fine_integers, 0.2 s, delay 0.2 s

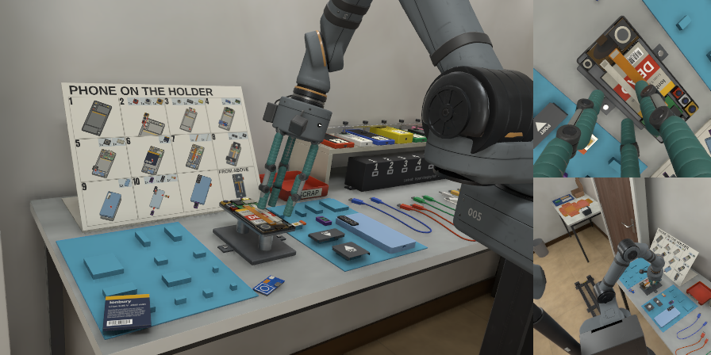R 336 -329 80, 23 6 -97, 94 26 24, 44. Base. Camera 647 439 390, -34 -89 -30, -94 32 10
33580,-32934,8015,18066,23636,2842,4357,0,0,0

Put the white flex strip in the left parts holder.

33629,-32854,6932,18054,23635,2825,4357,14,5,3
